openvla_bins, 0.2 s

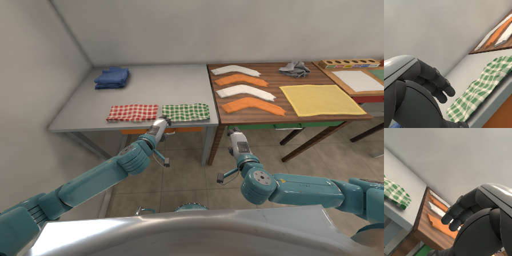R 158 56 530, 2 6 100, 3 -100 6, 42, tips 15 18 124, 21 75 125, 4 75 125. L -111 9 563, 10 11 99, -18 98 -9, 41, tips 15 -19 124, 22 -75 125, 4 -75 125. Base. Head -3 54. Camera 1396, 0 -58 -81

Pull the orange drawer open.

128 130 131 128 128 128 111 128 128 128 128 128 128 128 128 128 128 130 130 128 128 128 110 128 128 128 128 128 128 128 128 128 128 128 128 128 128
